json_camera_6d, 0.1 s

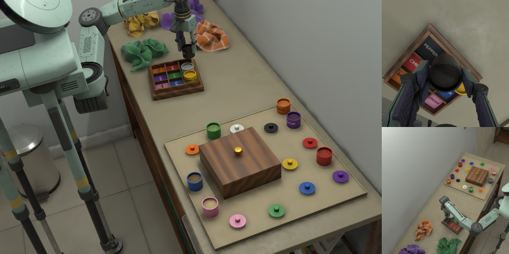R -12 -333 2135, 12 75 65, 81 31 -50, 50. Base. Camera 1290, -12 -75 -65
{"arm": {"position": [-0.012, -0.333, 2.135], "rotation": [0.573, -0.586, 0.573, 0.811, 0.306, -0.499], "gripper": 0.050}, "base": [0.000, 0.000, 0.000]}

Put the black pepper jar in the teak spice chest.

{"arm": {"position": [-0.031, -0.342, 2.169], "rotation": [0.572, -0.587, 0.572, 0.812, 0.310, -0.494], "gripper": 0.041}, "base": [0.000, 0.000, 0.000]}
